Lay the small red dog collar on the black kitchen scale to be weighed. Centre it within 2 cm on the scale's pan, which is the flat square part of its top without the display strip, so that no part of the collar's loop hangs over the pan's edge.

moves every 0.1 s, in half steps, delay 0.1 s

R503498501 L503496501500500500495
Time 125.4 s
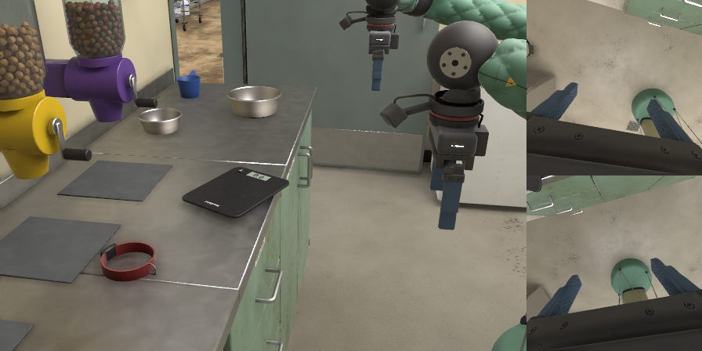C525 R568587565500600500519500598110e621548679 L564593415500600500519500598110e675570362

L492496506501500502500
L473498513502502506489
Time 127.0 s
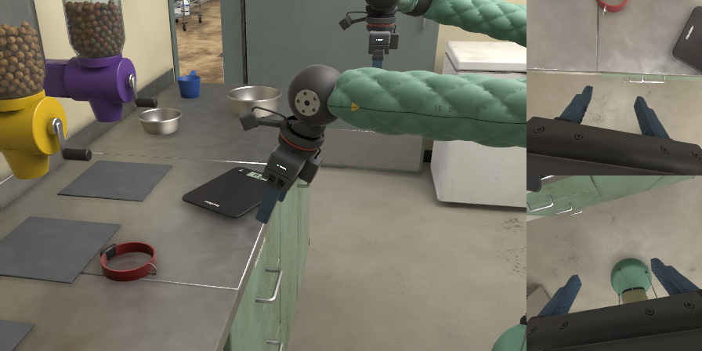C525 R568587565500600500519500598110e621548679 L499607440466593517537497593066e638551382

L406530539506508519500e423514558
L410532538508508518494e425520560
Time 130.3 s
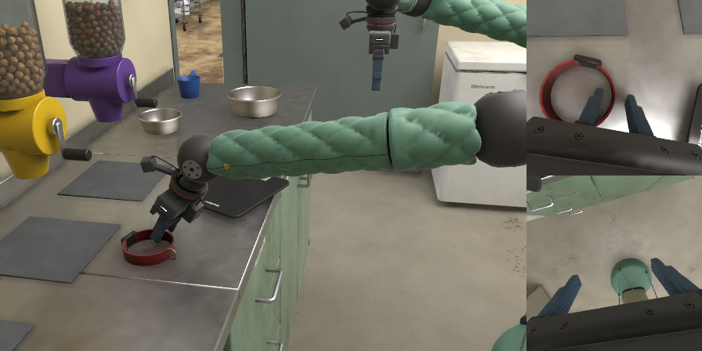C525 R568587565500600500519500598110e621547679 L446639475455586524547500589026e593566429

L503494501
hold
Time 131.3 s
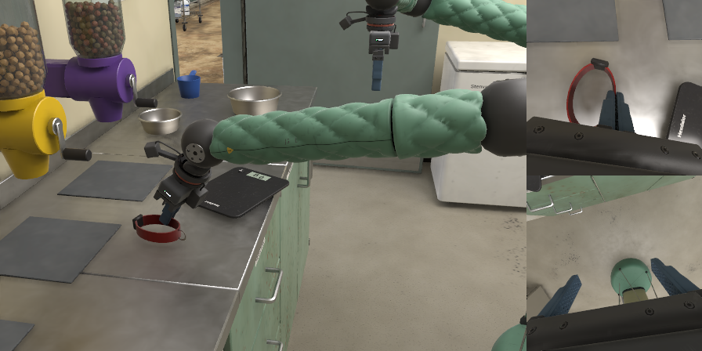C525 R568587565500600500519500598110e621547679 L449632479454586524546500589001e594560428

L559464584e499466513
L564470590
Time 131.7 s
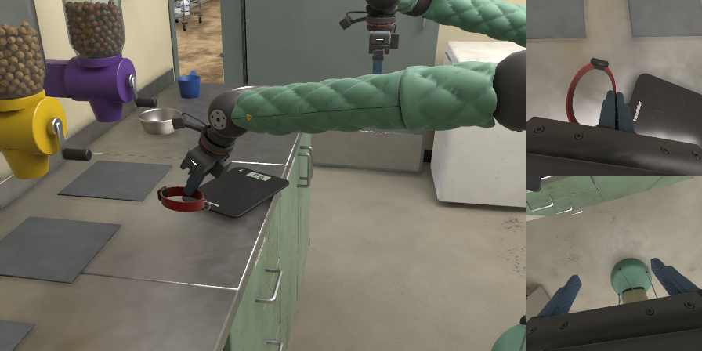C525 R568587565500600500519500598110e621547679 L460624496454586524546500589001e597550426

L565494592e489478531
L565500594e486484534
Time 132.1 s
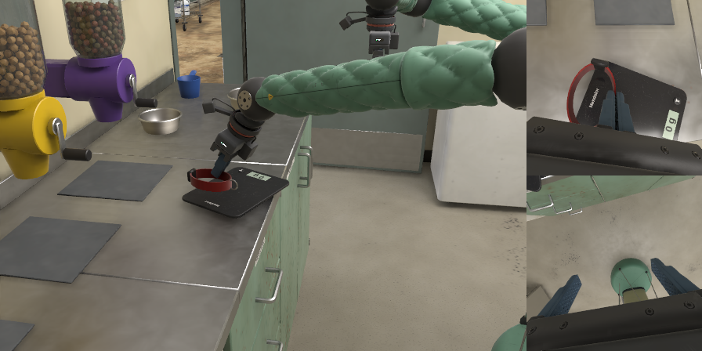C525 R568587565500600500519500598110e621547679 L473623515454586524546500589001e597543428

L545516561
L535522546e480524526
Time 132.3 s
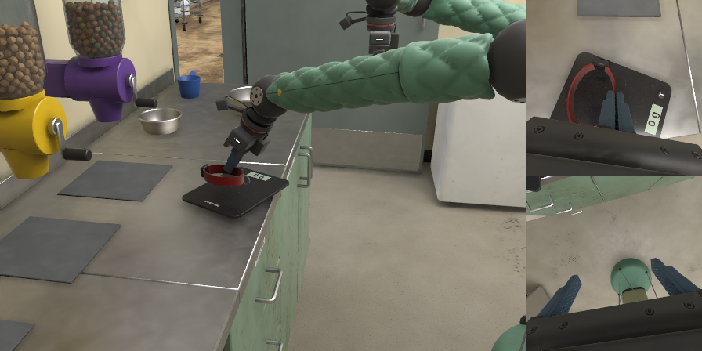C525 R568587565500600500519500598110e621547679 L479625524454586524546500589001e597541430

L522520527e480542515
L512518514e483542511
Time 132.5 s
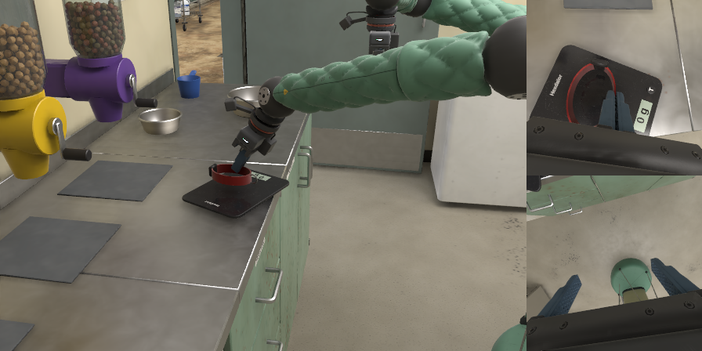C525 R568587565500600500519500598110e621547679 L482628529454586524546500589001e596542432

L507510506e486530512
Le488518514
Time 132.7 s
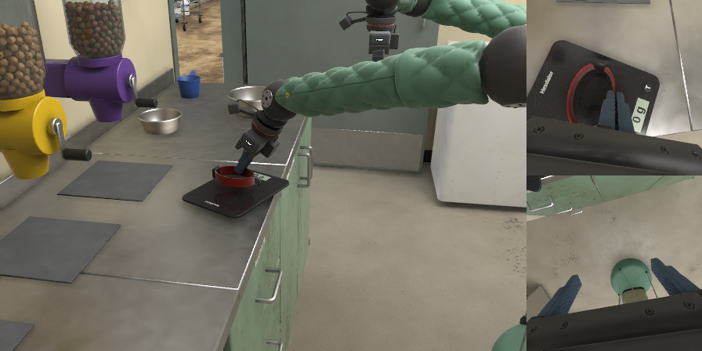C525 R568587565500600500519500598110e621547679 L483630531454586524546500589001e595545431

hold
hold
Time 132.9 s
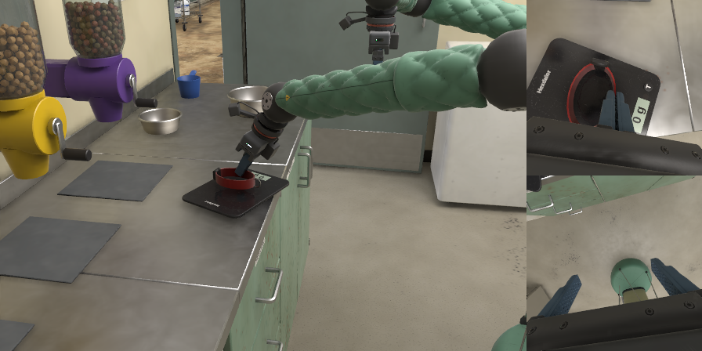C525 R568587565500600500519500598110e621547679 L483631531454586524547500588001e595545431

hold
L503496501
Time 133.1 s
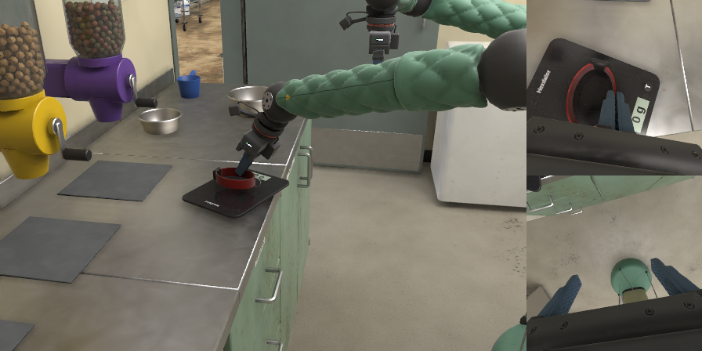C525 R569587565500600500519500598110e621547679 L484631531454586524547500588001e595545431

L503494503
L505492502
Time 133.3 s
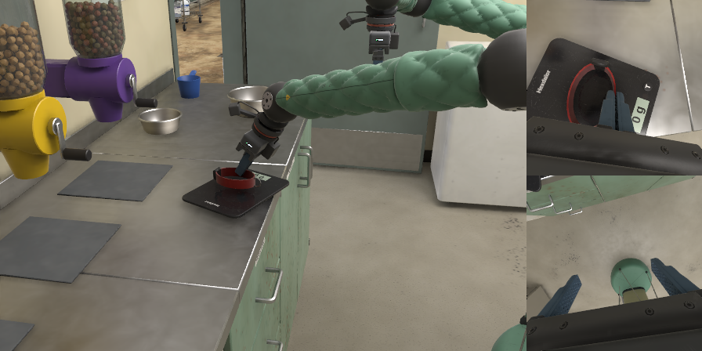C525 R568587565500600500519500598110e621547679 L484631531454586524547500588001e595545431

hold
hold
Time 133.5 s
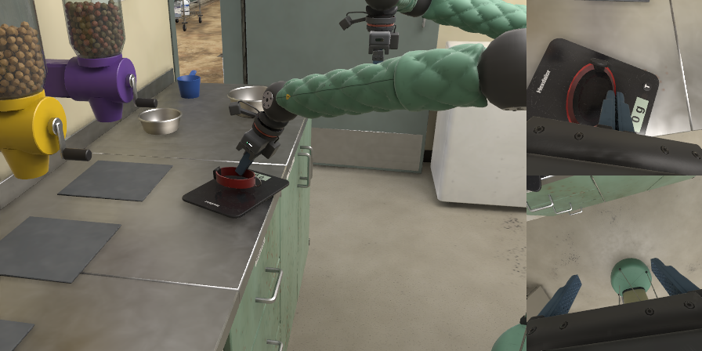C525 R568587565500600500519500598110e621547679 L484630531454586524547500588001e595545431

hold
L503508501
L500520500
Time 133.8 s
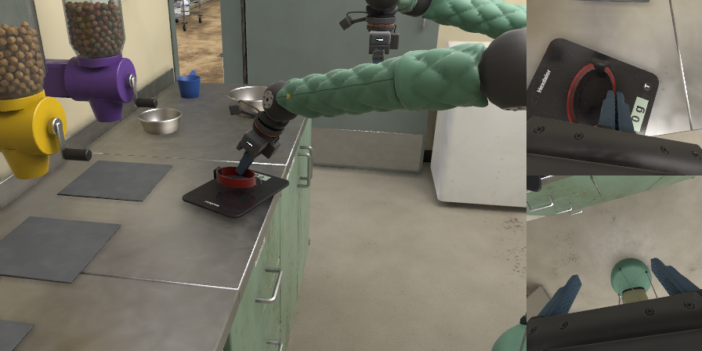C525 R568587565500600500519500598110e621547679 L484630531454586524547500588001e595545431

L500522500
L503514501
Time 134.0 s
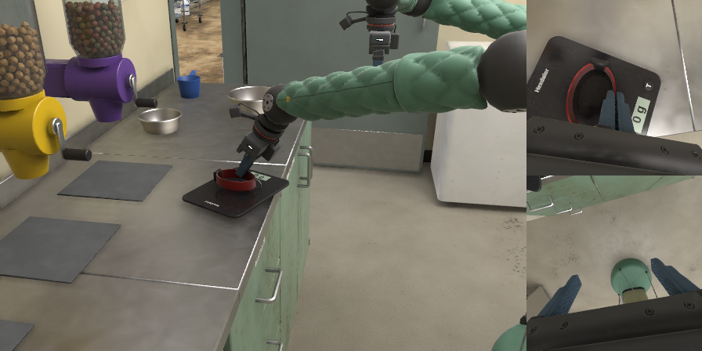C525 R568587565500600500519500598110e621547679 L484632531454586524547500588001e595546431

hold
L503496501
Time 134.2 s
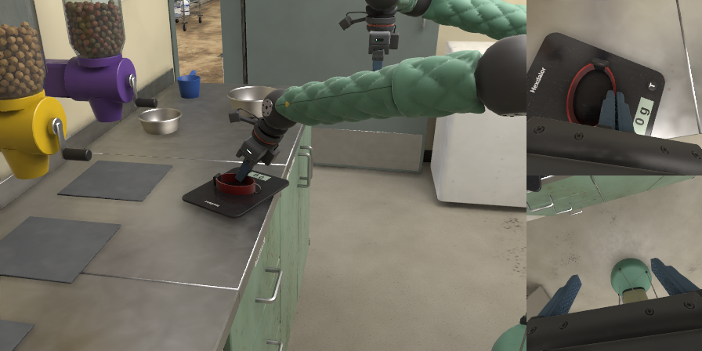C525 R568587565500600500519500598110e621547679 L484635531454586524547500588001e594547431

hold
hold
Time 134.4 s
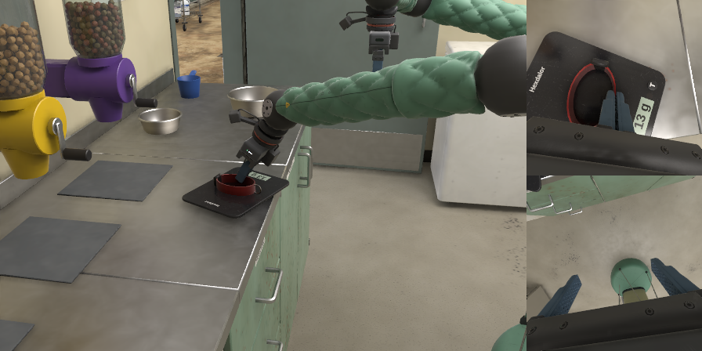C525 R568587565500600500519500598110e621547679 L484635531454586524547500589001e594548431

L503496501500500500527
hold
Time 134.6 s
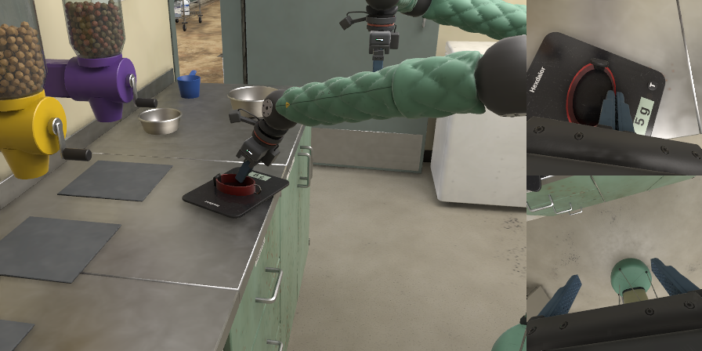C525 R568587565500600500519500598110e621547679 L484635531454586524547500588001e594548432

hold
hold
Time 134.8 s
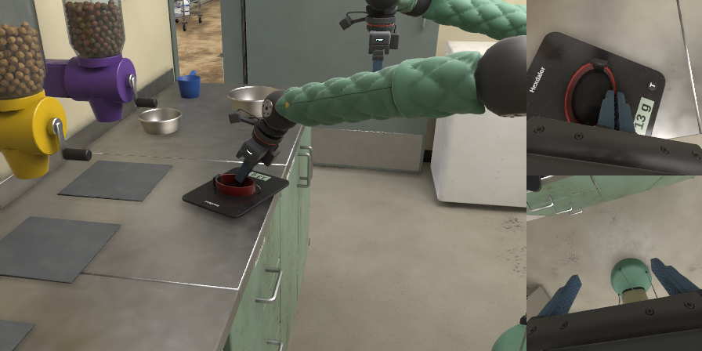C525 R568587565500600500519500598110e621547679 L483635531455586524547500588014e594548431

L504494500498500501522
L510484498
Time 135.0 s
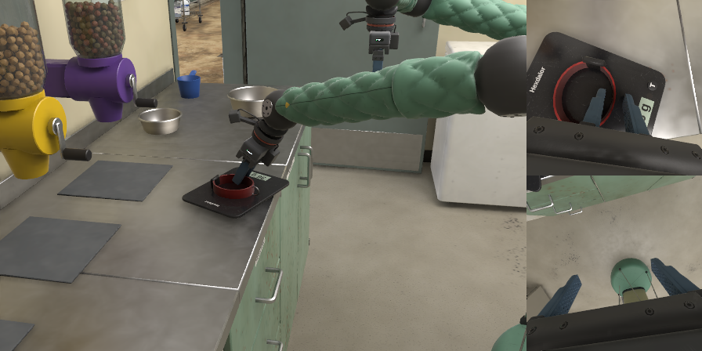C525 R568587565500600500519500598110e621547679 L484635531454586524547500588028e594548431

L519468494
L530450489e512486486
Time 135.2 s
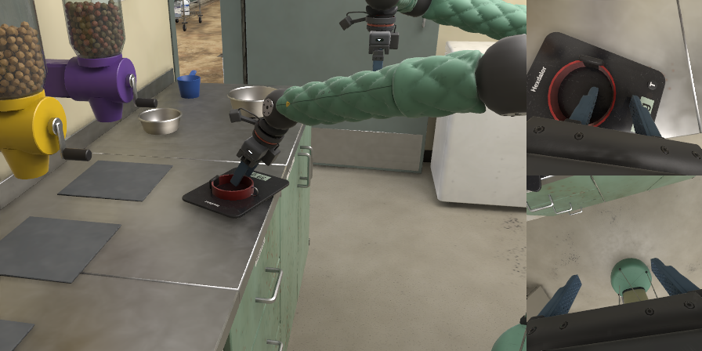C525 R568587565500600500519500598110e621547679 L484634531454586524547501588051e595547431

L541438485e517478480
L551426483e523474473
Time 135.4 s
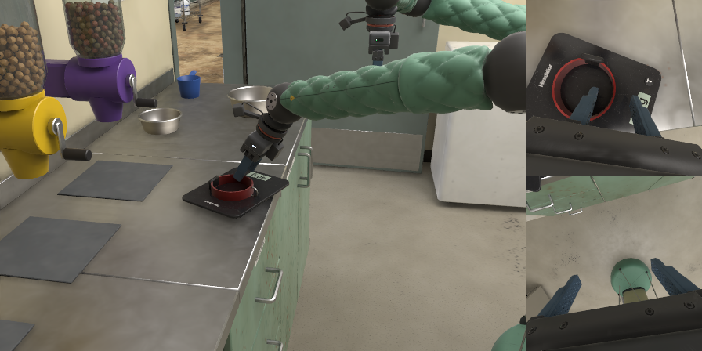C525 R568587565500600500519500598110e621547679 L487629529454586523547501589051e597544428

L556420483500500500500e526474469
L553424491e522478475
